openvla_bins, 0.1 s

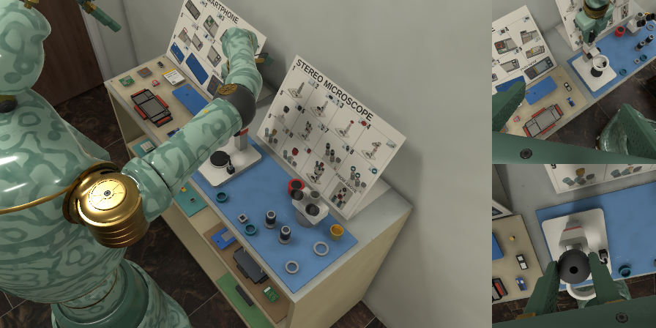R -17 -173 1293, -1 62 79, 62 62 -48, 34. L -305 -379 1096, 60 45 65, -12 87 -48, 110. Base. Camera 1139, 0 -61 -80

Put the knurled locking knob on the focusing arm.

128 128 128 128 128 128 56 128 128 128 128 128 128 255 128 128 128
